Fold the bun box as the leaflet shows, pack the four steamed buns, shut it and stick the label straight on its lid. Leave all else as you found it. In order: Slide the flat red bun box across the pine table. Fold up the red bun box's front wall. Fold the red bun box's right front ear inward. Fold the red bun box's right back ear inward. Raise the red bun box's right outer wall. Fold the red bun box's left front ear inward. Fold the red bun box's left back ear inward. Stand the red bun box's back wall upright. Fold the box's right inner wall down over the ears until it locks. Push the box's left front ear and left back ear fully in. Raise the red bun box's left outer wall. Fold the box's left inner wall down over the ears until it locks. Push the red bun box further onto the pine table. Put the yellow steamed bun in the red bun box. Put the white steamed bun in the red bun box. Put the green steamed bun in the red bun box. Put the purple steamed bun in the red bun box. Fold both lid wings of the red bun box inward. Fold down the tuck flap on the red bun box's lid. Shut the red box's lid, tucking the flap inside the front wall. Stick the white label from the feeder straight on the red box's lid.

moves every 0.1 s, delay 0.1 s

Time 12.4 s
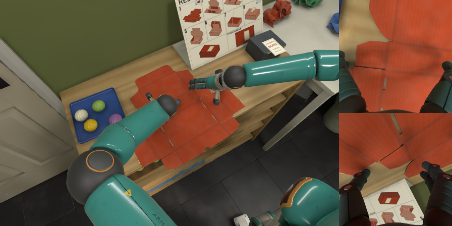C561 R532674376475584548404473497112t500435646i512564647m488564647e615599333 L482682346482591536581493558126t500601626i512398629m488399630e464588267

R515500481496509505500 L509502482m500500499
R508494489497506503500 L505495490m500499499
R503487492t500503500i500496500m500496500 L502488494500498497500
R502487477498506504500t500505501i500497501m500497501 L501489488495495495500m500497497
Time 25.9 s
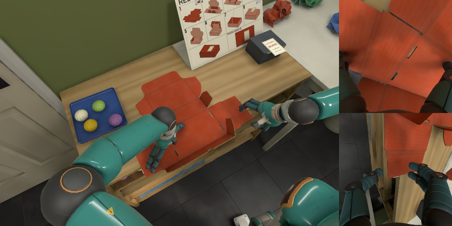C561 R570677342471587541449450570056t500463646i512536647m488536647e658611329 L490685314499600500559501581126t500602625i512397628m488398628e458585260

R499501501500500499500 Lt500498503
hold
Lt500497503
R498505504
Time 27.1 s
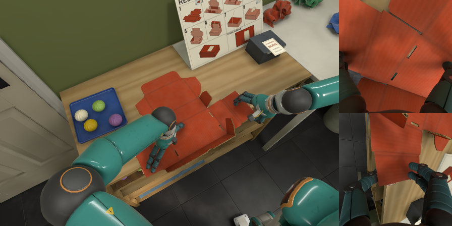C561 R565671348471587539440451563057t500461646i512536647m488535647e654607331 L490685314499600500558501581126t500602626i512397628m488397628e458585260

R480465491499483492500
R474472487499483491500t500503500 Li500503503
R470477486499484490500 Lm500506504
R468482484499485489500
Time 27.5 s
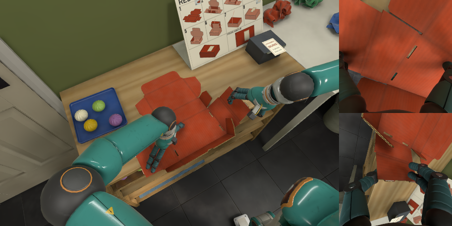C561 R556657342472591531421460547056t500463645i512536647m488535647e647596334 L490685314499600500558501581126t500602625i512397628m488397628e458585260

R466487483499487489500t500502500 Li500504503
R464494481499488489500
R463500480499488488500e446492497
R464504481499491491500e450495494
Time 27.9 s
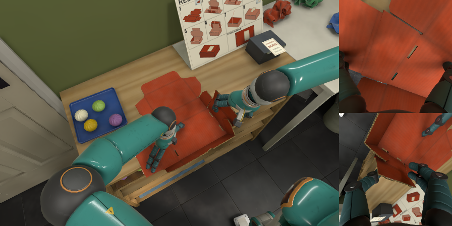C561 R541652334482595526408475530055t500464645i512536647m488535647e627591335 L490685314499600500558501581126t500602625i512398628m488398629e458585260

R466507483500495495500 Lm500504503
R469512485
R471516486
R480514490t500501500
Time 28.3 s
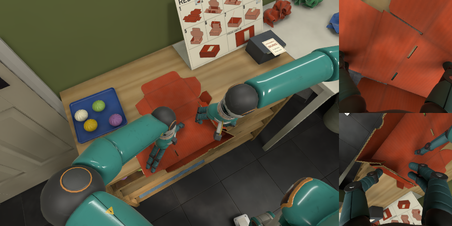C561 R526657326488596524405482524056t500463645i512536647m488535647e605592330 L490685314499600500558501581126t500602625i512398628m488398629e458585260

R491507495
R500502495
R505501490
R507502486 Lm500504503
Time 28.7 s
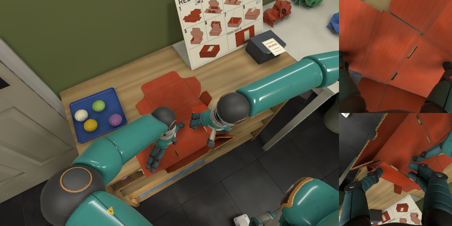C561 R525658322487596524405481524055t500464645i512536647m488535647e603593329 L490685314499600500558501581126t500602625i512398628m488398629e458585260

R508502486t500499500i500501500m500502500 Lt500496504i500504503
R506502494495500498500t500489500i500509500m500510500 L498498497500499498500t500496503i500503502m500503502
R502502504489499494500t500481500i500518500m500518500 L494483494500497498500t500493505i500505504m500505504
R499504510487499493500t500476500i500524500m500524500 L487473490501492496500t500486510i500510508m500511508
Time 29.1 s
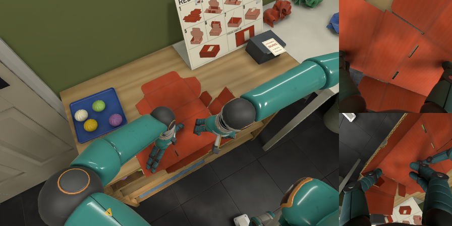C561 R528659319489597520404485524066t500458646i512541647m488541647e604594330 L489684313500600499558501582126t500600627i512400630m488400630e457585259

R498506512488499494500t500473500i500526500m500522500 L481471485500486494500t500479513i500517511m500517511
R498511514490499495500t500479500i500522499m500522499 L483478483499483493500t500503498i500498498m500498498
R497514517493499497500i500513499 L492483487499482493500t500501501i500500498m500501499
R496522519496500498500t500495499 L502488490498482493500i500505503m500505503
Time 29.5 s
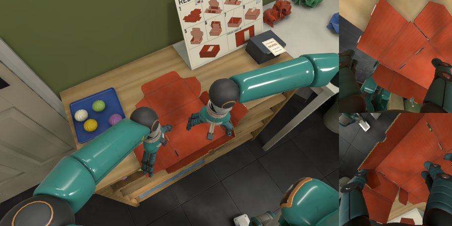C561 R527663325498600502403498524126t500427646i512573646m488572647e601598328 L483671306510600500536496593126t500592634i512407635m488407635e450578245

R495529519498500499500e490513494 L508490491498483493500t500492506i500509506m500509506e496493489
R497533515t500499500e492514494 L512491491498483493500t500489508i500512508m500508506
R499532509 L512492492498483493500t500494504m500507505
R501527503 L513494492498483493500t500490506i500507504m500507504
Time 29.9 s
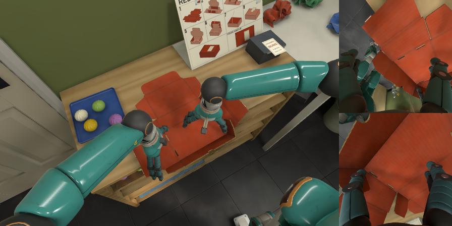C561 R525674331500600500403500524126t500425645i512574646m488574646e599602326 L487667303518598502513496599126t500583641i512417642m488416641e449575241

R501519499 L513495492498482493500t500495503i500507504m500509505
R501509499500500500500 L510497494499482493500t500490503i500511503m500510503
L507500496499483493500t500491502i500507502
L502516500499485493500t500493501i500507501m500511501
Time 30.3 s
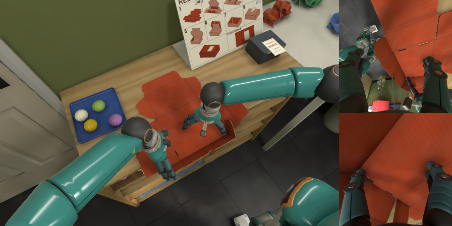C561 R525679331499600500403499524126t500424645i512574646m488574646e598606325 L492665301527596507486497599126t500574645i512428646m488427646e447575236

L499536504499488494500i500505500m500505500
Rt500502500 L498535504499493497500t500498500m500505500
Ri500500501 L498516503t500498500i500503500
R502507499 L499502501500499500500t500497500i500502500
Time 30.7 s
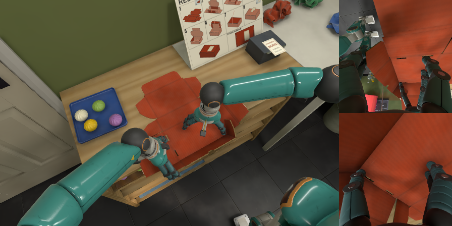C561 R525679331500600500403500524126t500424645i512574646m488574646e598606325 L492676302533594510472500596116t500568646i512434647m488435647e447581237

Rm500499501 Lt500498501i500503501m500503501
Lt500488503i500510502m500511502
R501508499t500502502i500499500 L494497505499498496500t500501500i500500499m500500499
R501509499 L488493512497494490500t500499498i500502499m500497499
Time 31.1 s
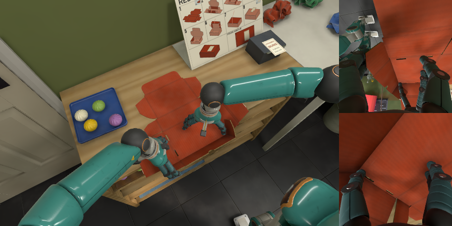C561 R525679331499600500403499523126t500424645i512575647m488575647e598606325 L492676302533594510471501596103t500561648i512440648m488440648e447581237

Rt500503502i500499500 L486492515497491485500t500501498i500501499
L489494514498491484500t500496499i500504500
L496495516498493484500t500496500i500504500
Rm500499500 L505495520498495484500t500496500i500504500
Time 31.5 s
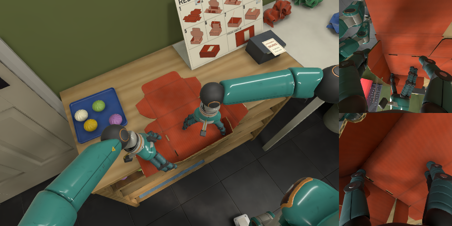C561 R525679331500600500403500523126t500424646i512574647m488574647e598606325 L487673307551585512461511591105t500561646i512442647m488435646e446586235

L516496521499499488500i500504500
L525497519500503495500t500496500i500504500
Rt500503501 L527499514500505499500i500503501m500506502e509501522
L524502509500505501500t500491501i500511501m500513503
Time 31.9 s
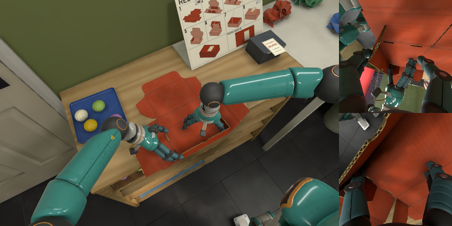C561 R525679332500600501403500523126t500425646i512574647m488574647e598606325 L495672314563577510464518592102t500556646i512441646m488433646e448592241

L517502506t500480500i500524501m500521503
Lt500473499i500531501m500525502
L492496505501498500500t500485499i500522500m500515501
Ri500498501 L479490508500496501500t500489499i500520500m500513501
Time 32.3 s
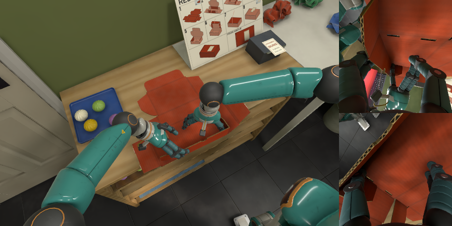C561 R525679331500600500403500524126t500426646i512575646m488575646e597606325 L499672316563577508467518593059t500532646i512456647m488455649e449592245

Rm500498501 L470489507500494501500t500528500i500491499m500485498
R504510498502500502500i500497501 L465490503501492499500t500520500m500492497
R504509498505499504500t500499499 L465494498503490497500i500488499m500493496
R504509497509499506500t500499499i500496501m500497501 L469497494504489495500i500496499m500496498
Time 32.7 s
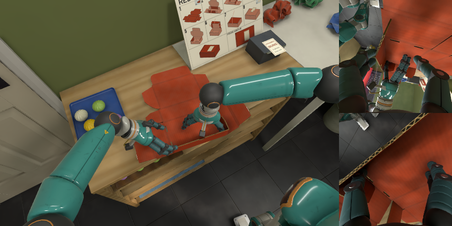C561 R525679331499600502403499525126t500427646i512576646m488575646e597606325 L487668317563576514458517589085t500551646i512449647m488448647e448590242

R505508497512499507500i500496502 L470500493504490494500i500502500m500502500
R505508497513499507500t500499500i500496502m500497501 L468503495504492495500i500505500
R504508497511499507500 L470515498502495497500
R504508498509500506500i500495502m500496502 L473529501m500502500
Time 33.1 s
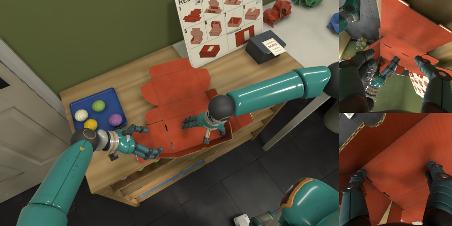C561 R525678331490598519404486523126t500426645i512575646m488575646e602605328 L474668314565570528448515584085t500551646i512449646m488449647e445592232

R503508499505500504500t500499500e506501502 L483526502
R503511500502500502500i500499500m500500501 L491517500t500503500
Ri500502499m500502499 Lt500505500
Ri500503499 Lt500506500
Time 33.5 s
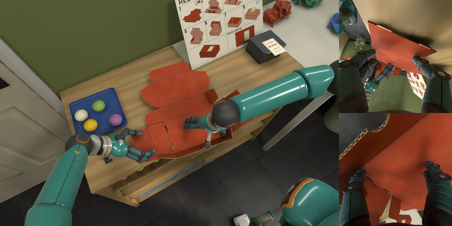C561 R525677330489596525404484521126t500425645i512572647m488573647e602603328 L469675315566569529448514584079t500546645i512450646m488450647e446599234

Lt500507500
Lt500508500
Lt500508500
R504513503498501503500 L498504500t500509500
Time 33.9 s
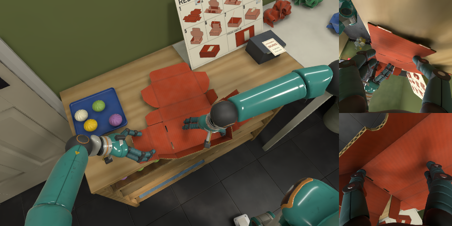C561 R525677330490596525403485521126t500425645i512574647m488574647e602603328 L469675315566569529448514584080t500547646i512450646m488450647e446599234

R503511504491501500500t500500501
R502509505486501497500 L498503500t500510499
R501506505485501496500 L499500500
R500502503488500498500t500497499 L499499502498501500500
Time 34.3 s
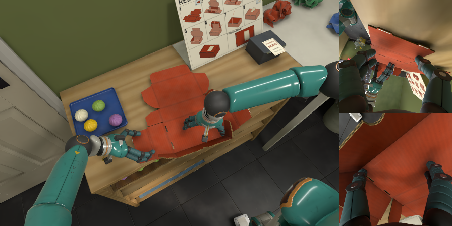C561 R525678331498600509403496524126t500427647i512574647m488574647e600604327 L468676315566570529447515584086t500554645i512450646m488450647e445599233

R501501501493500500500t500497498 L498499505496504501500t500499500
R501501500 L496501509494508503500t500495500
L494501513492512504500t500495501
R500501501500500500500 L492502514490514505500t500496500
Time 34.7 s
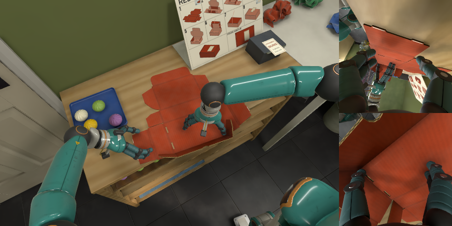C561 R525678331499600500403499524126t500424645i512574647m488574646e598605326 L466676317566573519454519587086t500554645i512450646m488450647e447599239

Rt500501500 L492502514490514505500t500498500
Rt500501500 L495505510493510504500t500499500
R500501499 L498513504496505502500
L500515497
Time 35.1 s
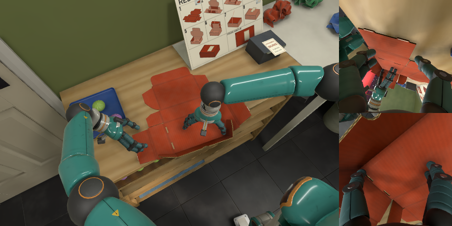C561 R525678331500600500403500524126t500425645i512574647m488574646e598605326 L464677322563578499468527591084t500551645i512450646m488450647e459604259

L503511488499498500500
L505511479498495500500
L506511472497493500500
L507511467496491500500t500495501
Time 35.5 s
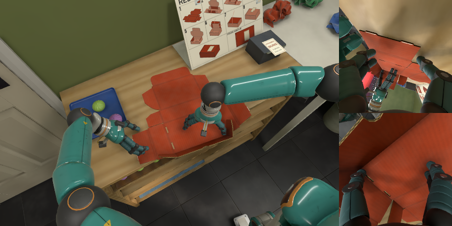C561 R526679331500600500403500524126t500425645i512574647m488574646e598605325 L465677319563578504465524590089t500556644i512450646m488450647e456603254

L509510465495490499500t500493502e480486464
L508510471495492498500t500491502
L504510482t500489502
R499503501500500499500 L502506491494498499500t500488501
